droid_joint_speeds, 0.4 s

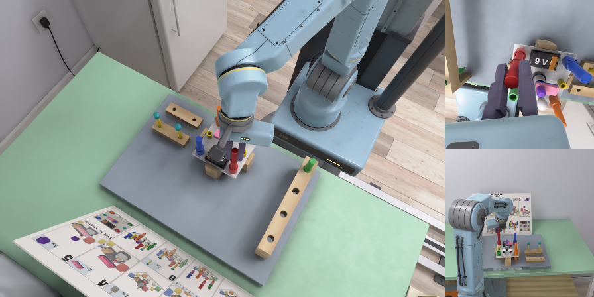R joints 7 1 -14 114 3 58 113, 456 -101 186, 34 13 -93, 35 -94 0, 13. Torso joints 352. Camera 713 26 852, -35 -20 -91, -51 86 1

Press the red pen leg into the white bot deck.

[0.01, 0.09, 0.00, 0.21, 0.23, -0.32, -0.07, 0.99, 0.000]
